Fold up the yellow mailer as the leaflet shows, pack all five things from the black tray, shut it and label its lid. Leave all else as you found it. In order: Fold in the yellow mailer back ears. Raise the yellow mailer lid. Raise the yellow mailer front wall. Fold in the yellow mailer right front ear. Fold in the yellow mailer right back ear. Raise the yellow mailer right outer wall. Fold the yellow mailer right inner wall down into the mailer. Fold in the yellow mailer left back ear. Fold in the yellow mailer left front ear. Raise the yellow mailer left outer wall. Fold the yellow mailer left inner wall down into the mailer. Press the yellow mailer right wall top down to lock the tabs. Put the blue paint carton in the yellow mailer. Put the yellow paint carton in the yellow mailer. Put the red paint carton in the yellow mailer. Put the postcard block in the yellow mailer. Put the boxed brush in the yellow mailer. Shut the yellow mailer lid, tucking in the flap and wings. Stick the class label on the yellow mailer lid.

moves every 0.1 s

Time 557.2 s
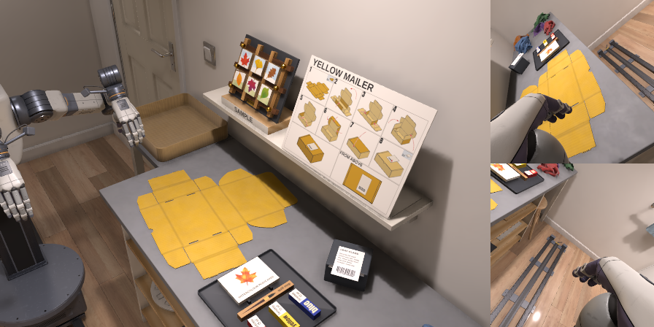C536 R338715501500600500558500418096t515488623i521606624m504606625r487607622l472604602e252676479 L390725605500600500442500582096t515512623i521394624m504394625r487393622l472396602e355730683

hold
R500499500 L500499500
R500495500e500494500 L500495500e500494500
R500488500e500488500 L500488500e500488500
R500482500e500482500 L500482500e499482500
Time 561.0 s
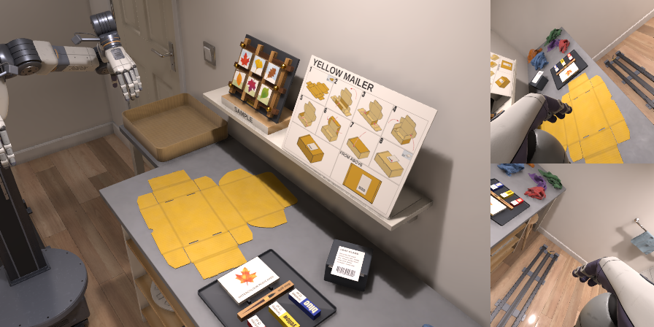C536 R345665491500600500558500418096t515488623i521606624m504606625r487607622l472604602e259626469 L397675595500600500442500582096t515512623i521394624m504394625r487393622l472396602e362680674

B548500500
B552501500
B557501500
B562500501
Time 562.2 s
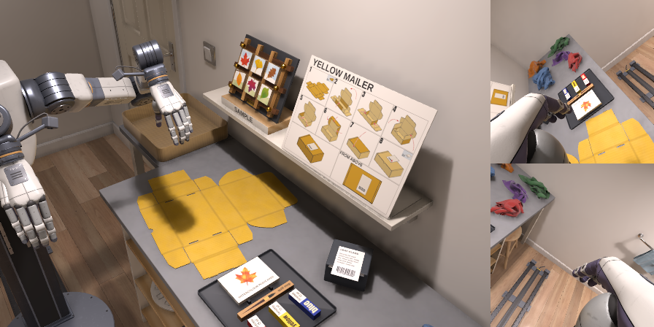C536 R394665424500600500558500418096t515488623i521606624m504606625r487607622l472604602e308626401 L445675527500600500442500582096t515512623i521394624m504394625r487393622l472396602e411680606

B566501500
B563500501
B559500501
B553500500
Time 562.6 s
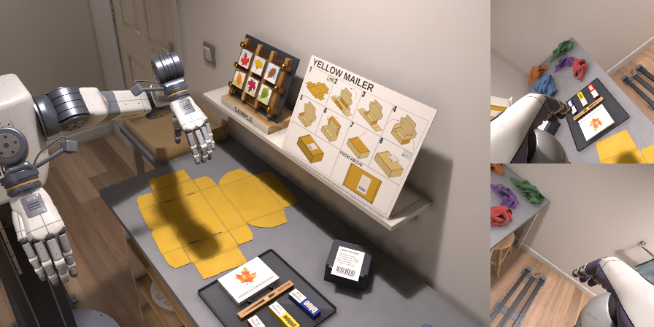C536 R410665401500600500558500418096t515488623i521606624m504606625r487607622l472604602e324626379 L461675505500600500442500582096t515512623i521394624m504394625r487393622l472396602e427680584

B548500500
B542500500
B536500500
B529500500
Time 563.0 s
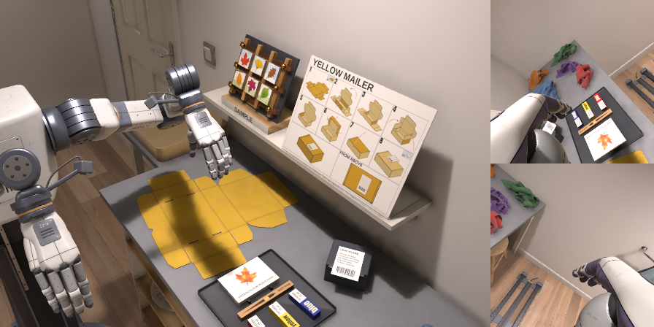C536 R421665386500600500558500418096t515488623i521606624m504606625r487607622l472604602e335626364 L472675490500600500442500582096t515512623i521394624m504394625r487393622l472396602e438679568

B522500500
B515500500
B508500500
B502500502
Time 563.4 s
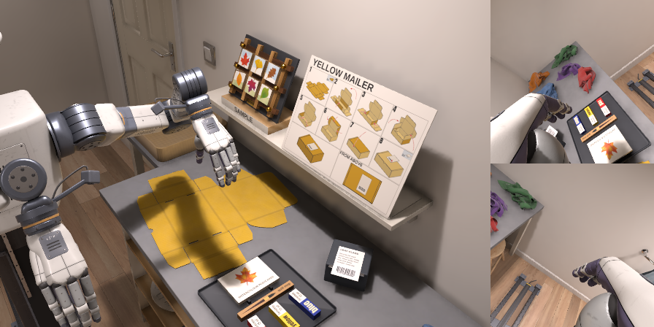C536 R426665380500600500558500418096t515488623i521606624m504606625r487607622l472604602e339626358 L477675484500600500442499582096t515512623i521394624m504394625r487393622l472396602e442679563

B500500507
B499500513
B500500520
B500500527
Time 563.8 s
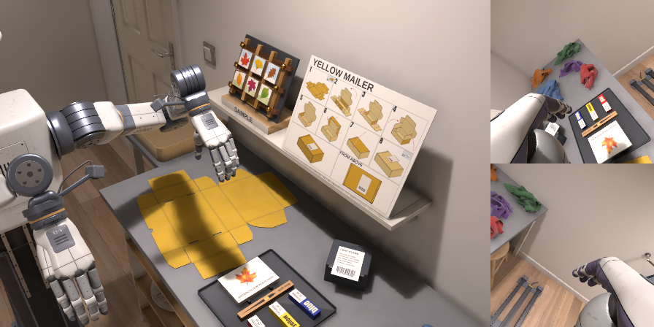C536 R428665384500600500561500421096t515488623i521606624m504606625r487607622l472604602e343626358 L476674489500600500439500579096t515512623i521394624m504394625r487393622l472396602e439680567

B501500534
B501500539
B500500546
B500500551
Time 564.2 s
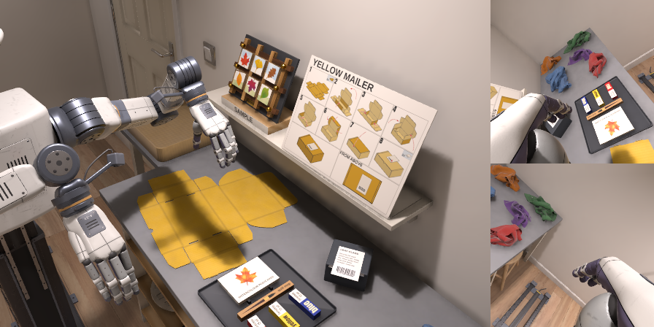C536 R439665394500600500570500428096t515488623i521606624m504606625r487607622l472604602e358626359 L474675505500600500430500572096t515512623i521394624m504394625r487393622l472396602e428680577

B500500557
B500500561
B500500566
B500500570
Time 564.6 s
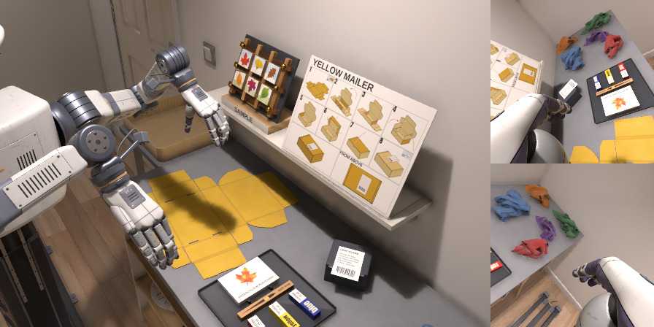C536 R453665414500600500582500442096t515488623i521606624m504606625r487607622l472604602e379626364 L467675529500600500418500558096t515512623i521394624m504394625r487393622l472396602e408680592

B500500573
B500500576
B500500580
B500500582
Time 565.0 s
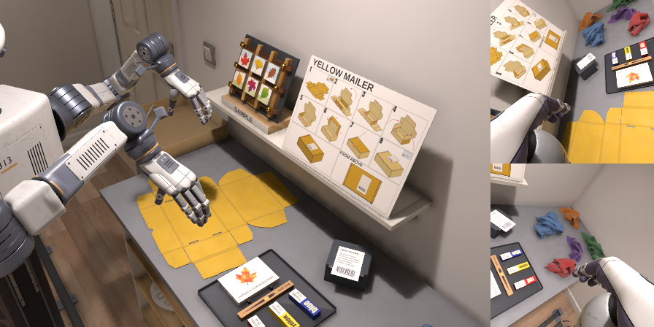C536 R465665442500600500593500462096t515488623i521606624m504606625r487607622l472604602e404626376 L452675557500600500407500538096t515512623i521394624m504394625r487393622l472396602e381680604

B500500583
B500500584
B500500585
B500500586
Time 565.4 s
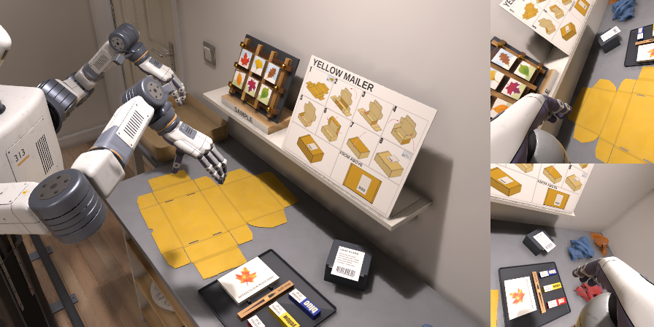C536 R470665474500600500599500487096t515488623i521606624m504606625r487607622l472604602e428626396 L429675582500600500401500513096t515512623i521394624m504394625r487393622l472396602e348680610

B500500584
B500500582
B500500581
B500500579
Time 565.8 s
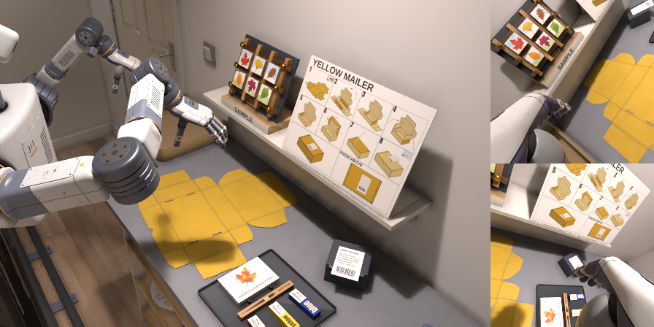C536 R467665507500600500599500512096t515488623i521606624m504606625r487607622l472604602e446626421 L400675601500600500401500488096t515512623i521394624m504394625r487393622l472396602e315680608

B500500577
B500500573
B500500569
B500500565
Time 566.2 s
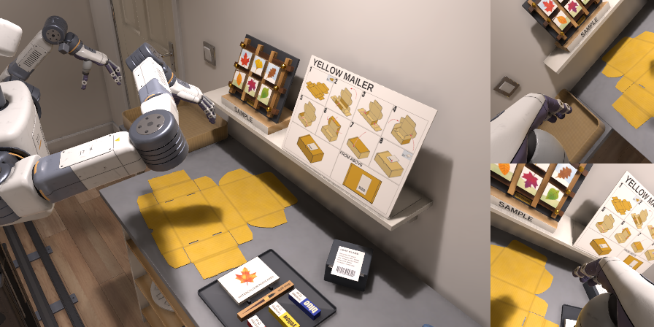C536 R458665535500600500594500534096t515488623i521606624m504606625r487607622l472604602e456626446 L371675612500600500406500466096t515512623i521394624m504394625r487393622l472396602e287680599

B500500561
B500500556
B500500551
B500500545
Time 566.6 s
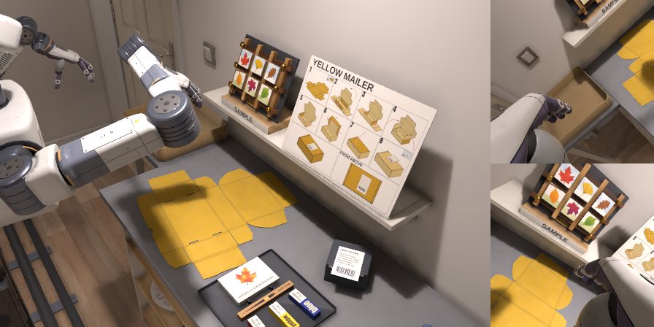C536 R446665554500600500587500550096t515488623i521606624m504606625r487607622l472604602e460626466 L348675615500600500413500450096t515512623i521394624m504394625r487393622l472396602e266680588

B500500538
B500500532
B500500526
B500500519
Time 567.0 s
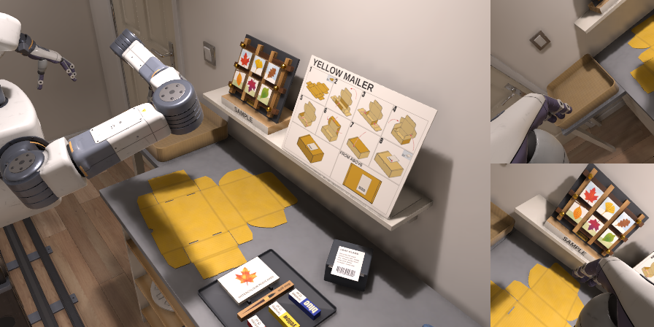C536 R438665565500600500581500558096t515488623i521606624m504606625r487607622l472604602e461626478 L334675615500600500419500442096t515512623i521394624m504394625r487393622l472396602e256680580

B500500513
B500500507
hold
hold
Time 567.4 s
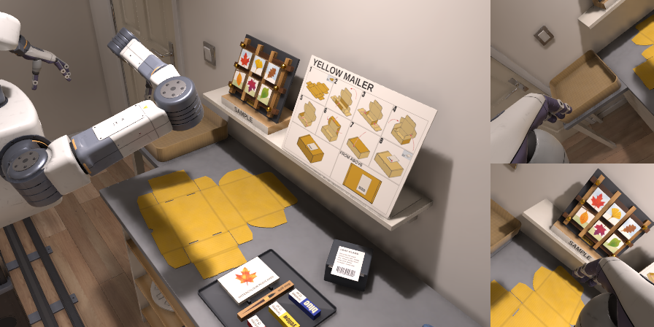C536 R436665567500600500580500560096t515488623i521606624m504606625r487607622l472604602e461626482 L331675615500600500420500440096t515512623i521394624m504394625r487393622l472396602e253680578

hold
Rt509505502i500504498m500501500
Rt540530500i501512494m500511498r500505499l500501499
Rt558560485i504528483m500526493r498515494l497504497
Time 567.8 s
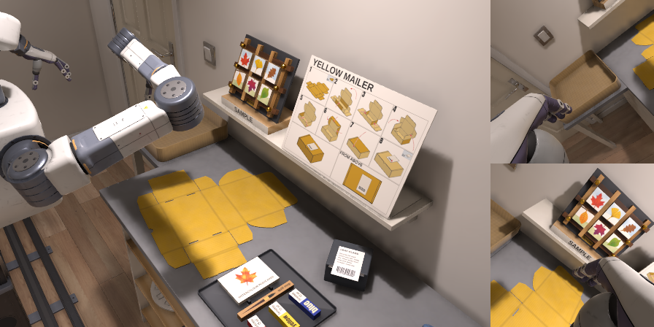C536 R436665567500600500580500560096t529495625i521608623m504609625r487608621l472604602e461626481 L331675615500600500420500440096t515512623i521394624m504394625r487393622l472396602e253680578

Rt547584465i505535474m500534486r497523488l493512491
Rt506586453i505529476m501530483r496526484l489518485
Rt482559465i502513487m501521484r497517488l491516485
Ri501505494r498514488l495508491
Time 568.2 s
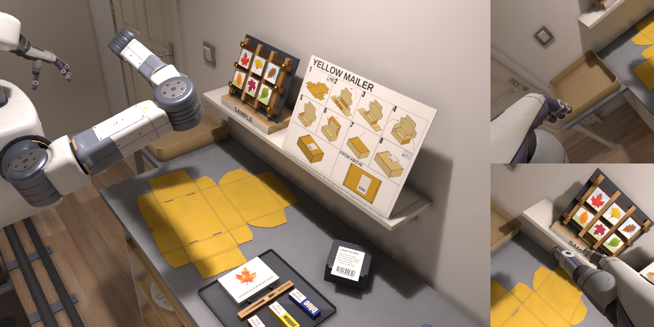C536 R436665567500600500580500560036t569594580i526642599m505648607r483637606l462620590e461626481 L331675615500600500420500440096t515512623i521394624m504394625r487393622l472396602e253680578

Rt489509495i500502497m500505495r499508492l498503496
Rt495503498i500501498
hold
R498502501500499502500t498501500l500500499
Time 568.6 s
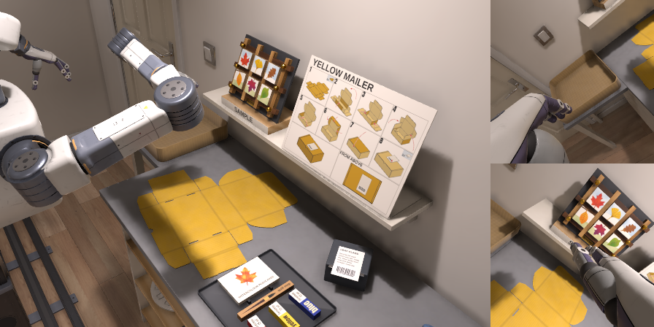C536 R436665567500600500580500560030t556603575i526643597m505653602r482644598l460623586e461626481 L331675615500600500420500440096t515512623i521394624m504394625r487393622l472396602e253680578

R494504502500498504500t499501500
R490506503501496507500e502504499
R487507504501495509500e502505499
R483509505502493512500t501500500e503507498
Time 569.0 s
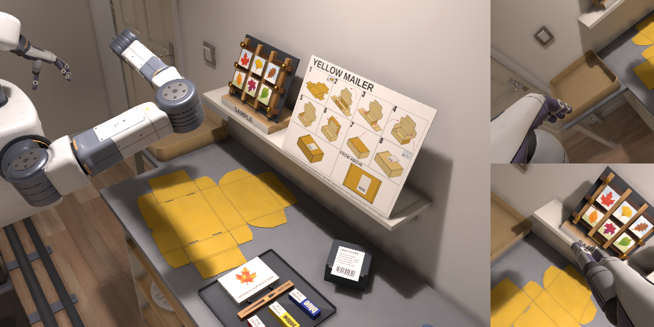C536 R432667568492600501577506564029t555604575i526643596m505653602r482645598l460622585e462627481 L331674615500600500420500440096t515512623i521394624m504394625r487393622l472396602e253679578

R478510506502492515500e504510497
R474509506503491518500e505512496
R470508506504491520500e505514497
R467505507506491523500t498501500e506515495
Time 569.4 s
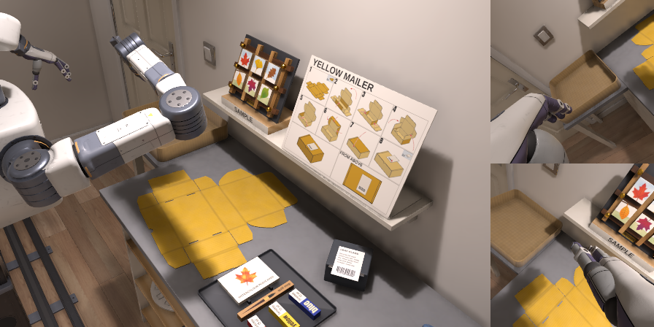C536 R421671571469595502565520573030t557603575i526643596m505653602r482645598l460623585e463632480 L331674615500600500420500440096t515512623i521394624m504394625r487393622l472396602e253680578

R465501507507491526500e507517493
R464495507508491529500e507518492
R464488508510493530500t501500500e506521494
R466482508512494533500e506523493
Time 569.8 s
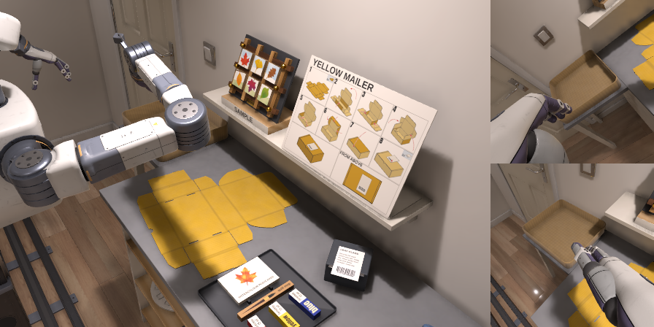C536 R406668574436577506546532583029t556604575i526643596m505653602r482645598l460623585e466639478 L331675615500600500420500440096t515512623i521394624m504394625r487393622l472396602e253680578

R471475509513496535500e506525492
R478467509514499537500t499500500e506523489
R487461510515502538500t498501500e505525489
R499456511515506539500t498501500e504527490
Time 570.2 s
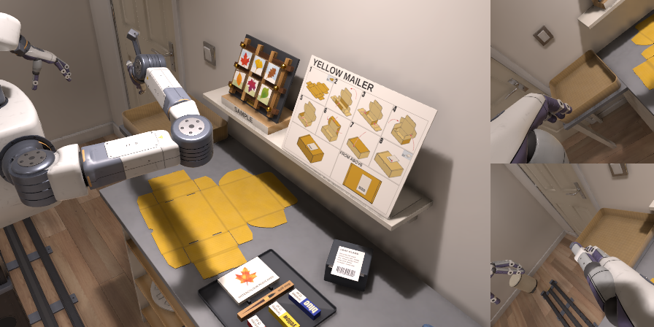C536 R395655578408535515527533590030t557603574i526643596m505653602r482645598l460623585e468648475 L331675615500600500420500440096t515512623i521394624m504394625r487393622l472396602e253680578

R512453513515510540500t500501500e504526488
R527455513514514541500t499500500e503528487
R541456513513517542500t501500500e502530486
R554461512511520544500t499500500e500530488
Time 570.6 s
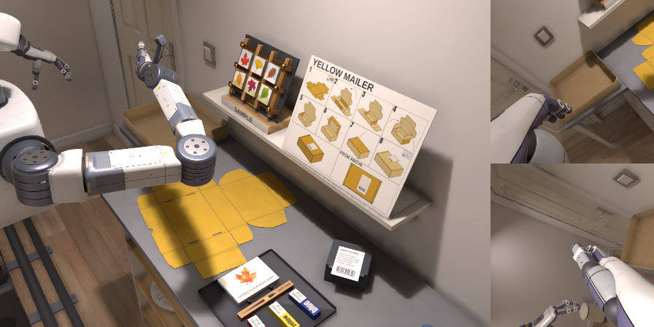C536 R404634584408478532526529592029t555604574i526643596m505653602r482645598l460623585e469659470 L331674615500600500420500440096t515512623i521394624m504394625r487393622l472396602e253680578

R565468510509523546500t501500500
R573477507506524549500t499500500e497531490
R577486502503523552500e494532494
R579498498501521556500e492534496
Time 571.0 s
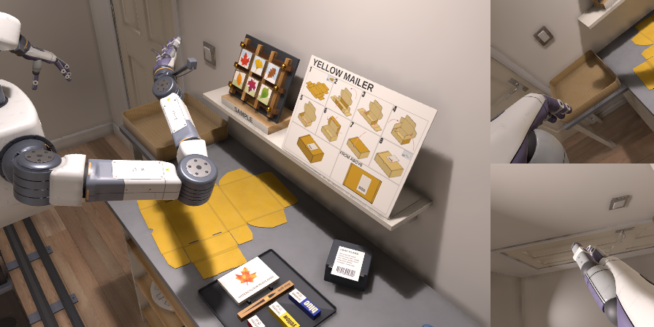C536 R433622587453428551532540586029t555604574i526643596m505653602r482645598l460623585e468670466 L331675615500600500420500440096t515512623i521394624m504394625r487393622l472396602e253679578

R577510493500519560500t501500500e488536501
R571524489500516564500t501500500e485538504
R562537485500514566500e482538506
R552551482500512568500e479539506
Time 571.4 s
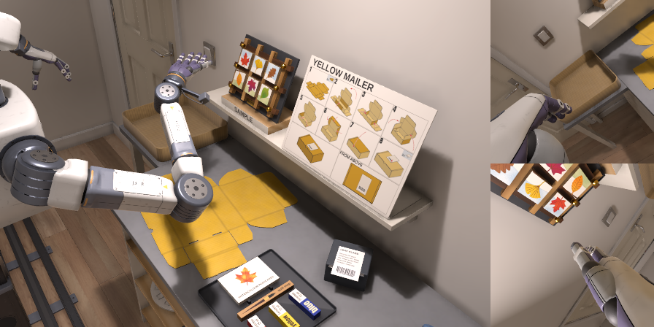C536 R465630583534422553508558581029t556604574i526643596m505653602r482645598l460623585e463685467 L331675615500600500420500440096t515512623i521394624m504394625r487393622l472396602e253680578

R541563477500512569500e477538505
R532574472500512570500e475538503
R524583466499514569500e475536499
R518591458497517569500
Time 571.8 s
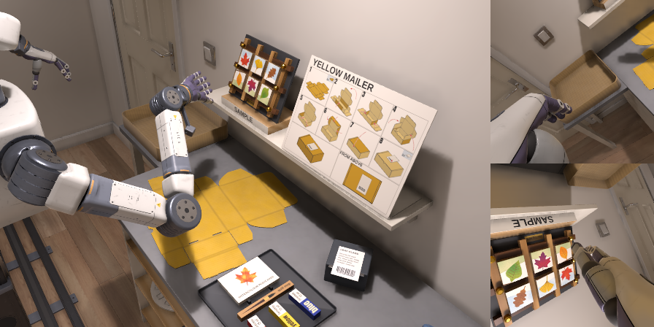C536 R481660572590485542469547583029t556604574i526643596m505653602r482645598l460623585e454699467 L331675615500600500420500440096t515512623i521394624m504394625r487393622l472396602e253680578

R514597446495521568500
R512596435494525565500
R511589428492529559500e486523467
R509577424492531552500e491516462
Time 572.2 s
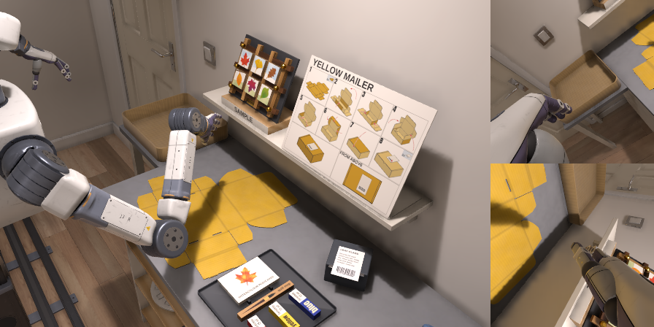C536 R485701546574566512466522592029t556604574i526643596m505653602r482645598l460623585e446711458 L331675615500600500420500440096t515512623i521394624m504394625r487393622l472396602e253680578

R508563425491531545500e495510461
R507552427492530539500e495507461
R506541432492529533500e496503463
R504531438492527528500e497501466
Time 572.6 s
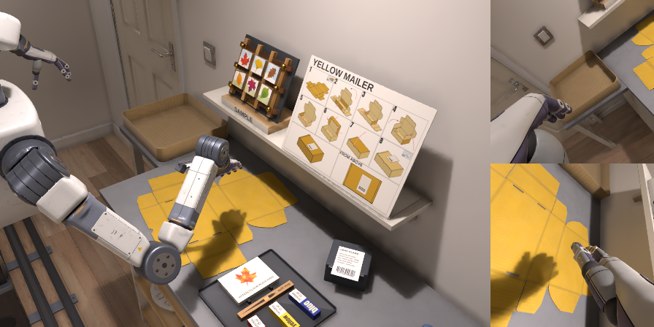C536 R486724516526595482494520598029t556604574i526643596m505653602r482645598l460623585e443715442 L331674615500600500420500440096t515512623i521394624m504394625r487393622l472396602e253680578

R503523444492525524500e498499469
R502517450493522520500e499498472
R501512458494519516500e498497476
R501508465495516513500e498497480
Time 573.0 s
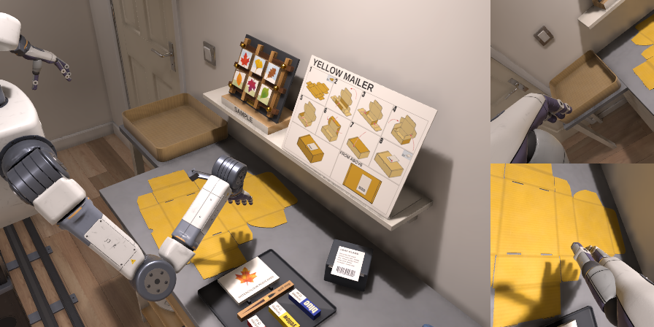C536 R485732496491595471517530594029t556604574i526643596m505653602r482645598l460623585e442714430 L331675615500600500420500440096t515512623i521394624m504394625r487393622l472396602e253680578

R500505472496513510500e499497484
R500503480497509508500e499498489
R500501488498505505500e500498493
R500501494
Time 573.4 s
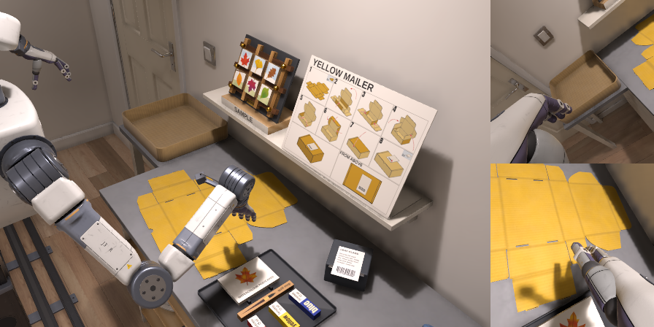C536 R485733487476592469526537589029t556604574i526643596m505653602r482645598l460623585e442713426 L331674615500600500420500440096t515512623i521394624m504394625r487393622l472396602e253679578

hold
R500500500
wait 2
R500500500500501500500 Lt501500500i500499500
Lt520488503i501493497m500496500r500499500
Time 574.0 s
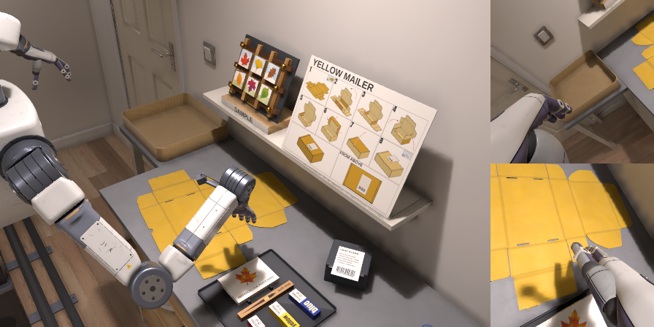C536 R484733486475592469526537589029t556604574i526643596m505653602r482645598l460623585e442713425 L331675615500600500420500440096t515512623i521394624m504394625r487393622l472396602e253680578

Lt550458495i502483492m500486497r499491497l499498499
Lt558429477i504469479m500466488r498484494l495492495
Lt533412458i505470478m500466485r496471483l491486489
Lt494423456m500472482l491486486
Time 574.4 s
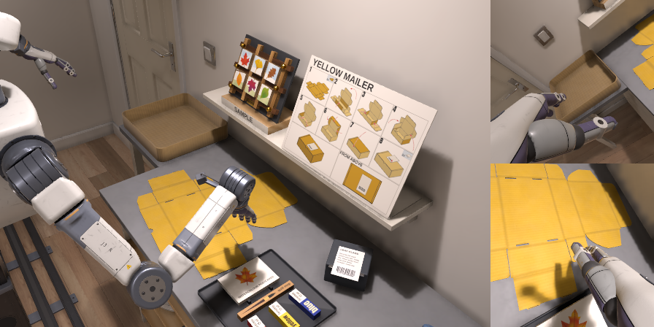C536 R484733486475592469527537589029t556604574i526643596m505653602r482645598l460623585e442713425 L331675615500600500420500440064t579444603i525368609m504362616r485375614l467388597e253680578

Lt478452471m501485487r498485489l493491490
Lt481479488i500497496m501492492r499491491
Lt491494497i500497496r499493493l498497496
Lt496498500r499496495
